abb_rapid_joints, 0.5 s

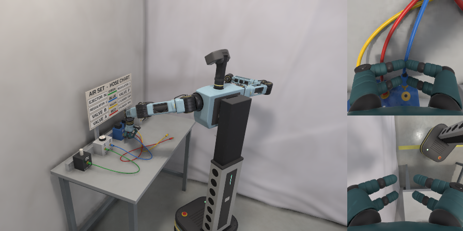R joints 90 105 -86 129 -87 93 84, 319 -410 240, 0 0 -100, -50 87 0, 26, tips 19 -21 109, 19 22 109, -19 21 109, -19 -21 109. L joints 72 56 -98 67 -87 60 131, 525 399 29, 6 -7 -100, -50 86 -9, 0, tips 19 7 106, 19 -7 107, -19 -12 107, -19 10 106. Torso joints 803. Base. Camera -932 1106 971, 72 -55 -42, -59 -81 4
T_ROB_R: MoveAbsJ [90.4,104.8,-86.2,128.9,-87.5,93.2,84.5], vmax, fine, tool0;
T_ROB_R: g_MoveTo 26.2;
T_ROB_R: Set_thumb [18.6,-20.9,109.2];
T_ROB_R: Set_index [18.6,21.5,109.2];
T_ROB_R: Set_middle [-18.6,21.1,109.0];
T_ROB_R: Set_ring [-18.6,-20.8,109.1];
T_ROB_L: MoveAbsJ [71.6,55.7,-98.4,67.3,-87.2,60.2,131.4], vmax, fine, tool0;
T_ROB_L: g_MoveTo 0.0;
T_ROB_L: Set_thumb [18.7,7.0,106.4];
T_ROB_L: Set_index [18.6,-7.0,106.9];
T_ROB_L: Set_middle [-18.6,-11.8,107.4];
T_ROB_L: Set_ring [-18.6,9.9,106.0];
Set_torso [802.9];
Set_base [0.0,0.0,0.0];

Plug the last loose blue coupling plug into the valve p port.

T_ROB_R: MoveAbsJ [90.4,104.7,-86.3,128.9,-87.5,93.2,84.5], vmax, fine, tool0;
T_ROB_R: g_MoveTo 26.4;
T_ROB_R: Set_thumb [18.6,-21.6,109.4];
T_ROB_R: Set_index [18.6,21.5,109.3];
T_ROB_R: Set_middle [-18.6,21.0,109.1];
T_ROB_R: Set_ring [-18.6,-20.7,109.2];
T_ROB_L: MoveAbsJ [71.4,53.4,-97.5,61.8,-85.6,60.9,127.8], vmax, fine, tool0;
T_ROB_L: Set_thumb [18.9,-5.0,96.2];
T_ROB_L: Set_index [18.6,10.6,89.4];
T_ROB_L: Set_middle [-18.6,7.5,90.0];
T_ROB_L: Set_ring [-18.6,-7.4,90.1];
Set_base [0.2,0.1,0.0];
